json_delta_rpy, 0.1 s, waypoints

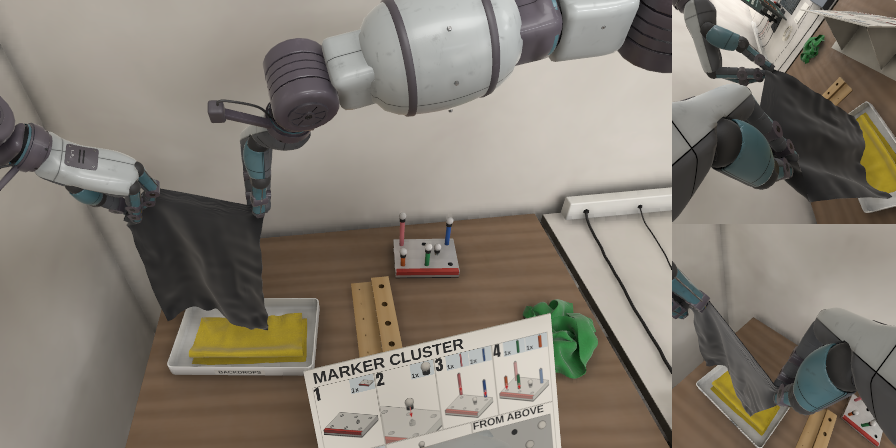R 649 252 452, -15 25 -96, 99 6 -13, 0, tips 19 47 154, 26 62 154, 6 59 154. L 698 452 450, 42 -4 -91, 11 99 1, 0, tips 18 -51 153, 33 -62 155, 7 -70 158. Base. Camera 28 240 931, 73 -14 -66, -24 -97 -6

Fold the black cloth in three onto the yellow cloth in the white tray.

{"right": {"position": {"x": -17.6, "y": -4.5, "z": -11.0}, "rotation": {"roll": -0.5, "pitch": 0.2, "yaw": 0.1}, "thumb": {"thumb_x": 5.3, "thumb_y": 27.5, "thumb_z": -10.5}, "index": {"index_x": 3.0, "index_y": -17.3, "index_z": -7.6}, "middle": {"middle_x": 0.8, "middle_y": -6.8, "middle_z": -4.0}}, "left": {"position": {"x": -16.4, "y": 1.1, "z": -10.2}, "rotation": {"roll": 0.0, "pitch": 2.9, "yaw": -0.7}, "thumb": {"thumb_x": 5.5, "thumb_y": -23.9, "thumb_z": -9.6}, "index": {"index_x": -4.1, "index_y": 15.9, "index_z": -6.7}, "middle": {"middle_x": -0.2, "middle_y": 15.3, "middle_z": -6.9}}, "base": {"forward": 0.0, "left": -0.1, "turn_left": 0.0}}
